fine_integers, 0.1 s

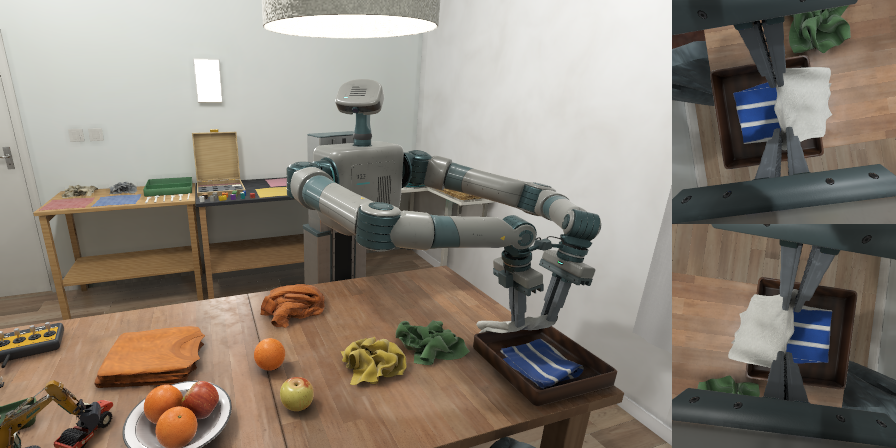R 671 84 125, 5 19 -98, 97 -25 0, 2. L 696 182 125, -5 -18 -98, -97 25 0, 10. Base. Camera 1229 -830 712, -81 50 -32, 53 85 0
67056,8412,12490,-23808,-18459,-2280,234,69618,18221,12498,18260,-23608,1686,990,0,0,0

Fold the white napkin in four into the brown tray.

68795,7963,11272,-23839,-18470,-2330,0,71266,17805,11269,18289,-23640,1718,596,-17,8,0
